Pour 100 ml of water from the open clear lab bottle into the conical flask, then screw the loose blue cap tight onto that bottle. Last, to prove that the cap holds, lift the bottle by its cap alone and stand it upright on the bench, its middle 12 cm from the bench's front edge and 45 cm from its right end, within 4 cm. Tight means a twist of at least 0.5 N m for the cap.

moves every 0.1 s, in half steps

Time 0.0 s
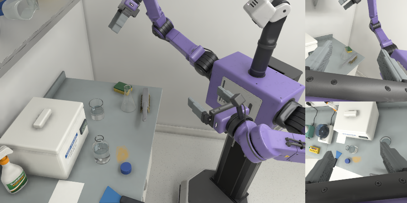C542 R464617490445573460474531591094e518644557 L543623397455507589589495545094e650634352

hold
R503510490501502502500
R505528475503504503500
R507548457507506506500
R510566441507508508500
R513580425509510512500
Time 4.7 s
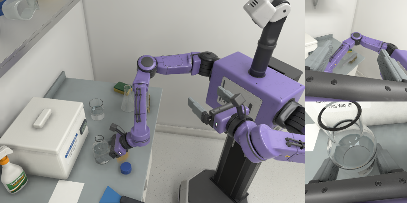C542 R448733427417556500500500600071e498670504 L543623397455507589589495545094e650634352

R500500500500500500490
R500500500500500500490
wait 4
R500480500
R500460500
R502434506497502499500
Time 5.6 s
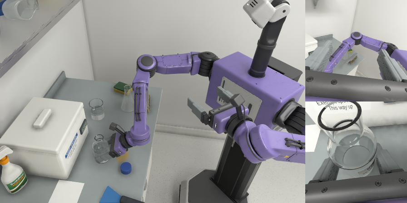C542 R448731427417556500500500600071e498669504 L542623397455507589589495545094e650634352

R507418514495506498500
R515404529490510497500
R522400541487514494500
R528406558482520492500
R533418571476526488500
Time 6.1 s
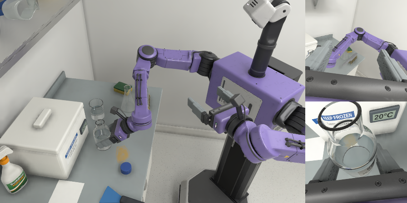C542 R451714433420559502508507599071e498660512 L542623397455507589589495545094e650634352

R540436583471532485500
R543454593468536484500
R547472598468538484500
R548484602468538484500
R548494602468538482500
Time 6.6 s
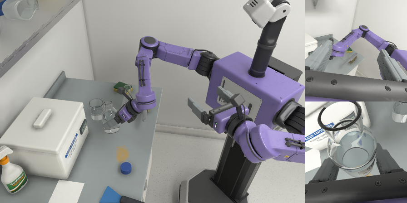C542 R458707449426567506529523593071e500658528 L542623397455507589589495545094e650634352

R548498602466538483500
R548500600466538483500
R550502599466538483500
R550502599468538482500
R548504595468538482500
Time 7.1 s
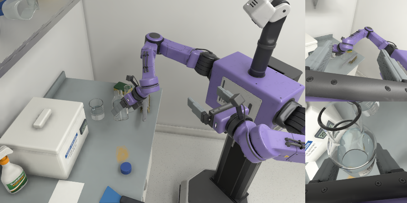C542 R467707467436577507553537576071e507661548 L542623397455507589589495545094e650634352

R543504588466534483500
R538506580462530484500
R530508570458524486500
R523512557457518488500
R516512543458512490500
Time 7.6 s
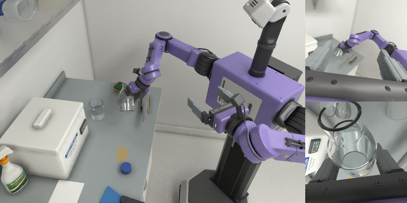C542 R474709482445584498570547554071e520668566 L542623397455507589589495545094e650634352

R509512531461506493500
R506510521464504494500
R502508516469502497500e561520539
hold
R502500506487500500500
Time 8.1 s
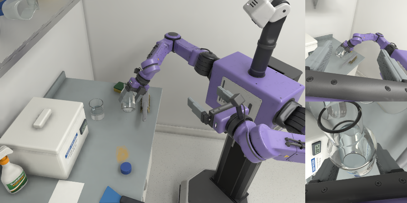C542 R475711487449583479573555540071e533673576 L542623397455507589589495545094e650634352

hold
hold
R500498500500500500500
hold
hold
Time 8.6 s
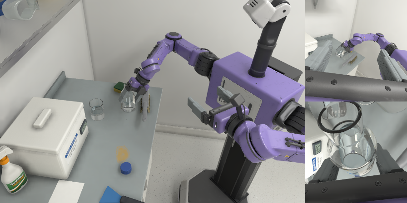C542 R475711487449583478573556539071e534674577 L542623397455507589589495545094e650634352

R501492504489500500500
R501486508478500498500
R502480510467500497500
R503476507463500497500
R501478504468500499500
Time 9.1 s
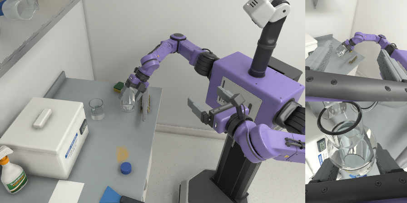C542 R475710488450580467574559532071e541677580 L542623397455507589589495545094e650634352

R503484501476500498500
R500488500485500499500
R501490497489500498500
R501490497489500500500
R501490497489500500500
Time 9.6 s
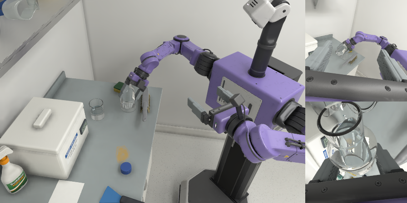C542 R475707488451576457575562523070e546680581 L542623397455507589589495545094e650634352

R501492497489500500500
R503492497489500500500
R502492495491500499500
R502492495491500499500
R503490497492500501500
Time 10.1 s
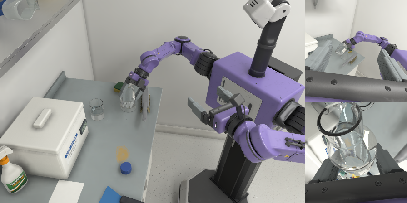C542 R475706487451573452575563519070e548681582 L542623397455507589589495545094e650634352

R501492497492500501500
R502492499492500501500
R501492497491500499500
R501492497
R502492499493500498500
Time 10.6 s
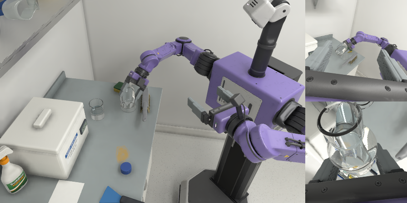C542 R475705487452571448575564516070e549683582 L542623397455507589589495545094e650634352

R502492499494500500500
R502492499494500500500
hold
hold
hold
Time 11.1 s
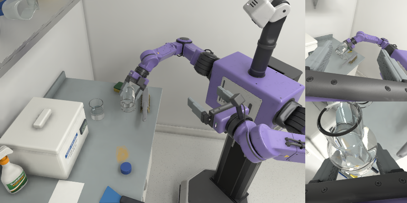C542 R475705487452569446576564514070e550684582 L542623397455507589589495545094e650634352

hold
R503496501498500501500
R501494502496500500500
R501492502494500500500
R501490502491500499500
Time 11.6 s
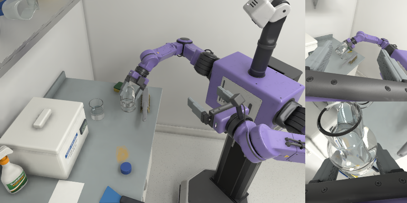C542 R475704487452568445576564513070e551684582 L542623397455507589589495545094e650634352

R503490501489500500500
R503490501489500500500
R502490499489500500500
R502490499491500499500
R500490500491500499500
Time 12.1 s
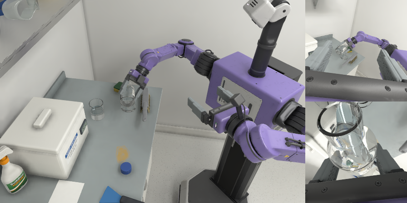C542 R475703487452565441576564509070e553686582 L542623397455507589589495545094e650634352

hold
R501492502494500500500
hold
hold
R503496501
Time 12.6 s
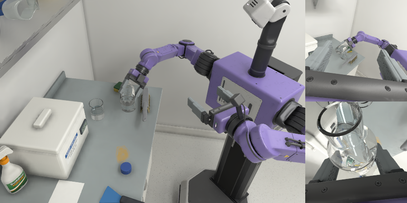C542 R475702487452563438576564506070e554687582 L542623397455507589589495545094e650634352

hold
R501498502
hold
R501498502
hold
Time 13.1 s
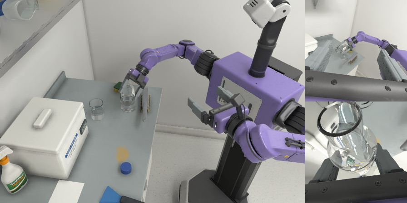C542 R475702487452563438576564506070e555687582 L542623397455507589589495545094e650634352

hold
R501496502
hold
hold
R503498501
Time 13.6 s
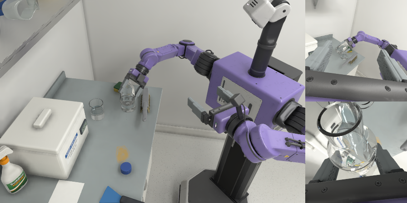C542 R475702487452563438576564506070e555687582 L542623397455507589589495545094e650634352

hold
R503498501
R501500502502500499500
R501508504513500501500
R501520504529500504500
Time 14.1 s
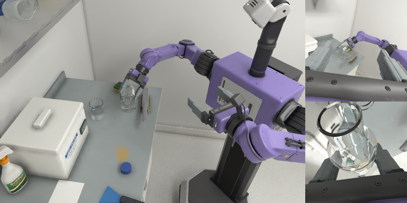C542 R475702488452564440576564508070e555687583 L543623397455507589589495545094e650634352

R501528504542500504500
R501532502549500505500
R499530503551500505500
R500528504551500505500
R499526509551500505500
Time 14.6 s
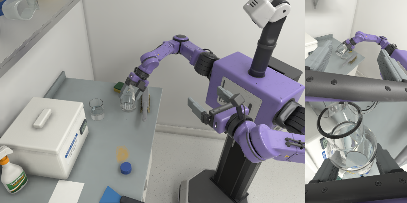C542 R475709489450578463575560528070e545679581 L542623397455507589589495545094e650634352

R500524513549500505500
R502516510536500506500
hold
hold
hold
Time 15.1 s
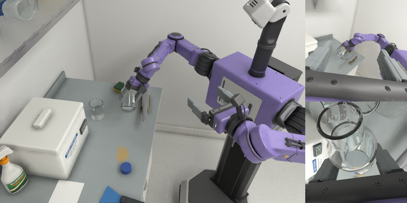C542 R475712490448583478573556539070e537675578 L542623397455507589589495545094e650634352

hold
hold
hold
hold
hold
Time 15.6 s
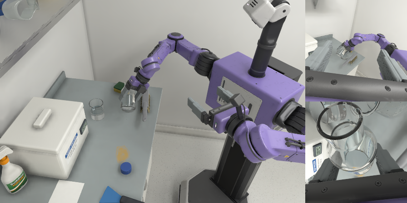C542 R475712490448583478573556539070e537675578 L542623397455507589589495545094e650634352

R502494493508498499500
R503490484516498498500
R503484473525494499500
R505482466532492501500
R508482459537486503500
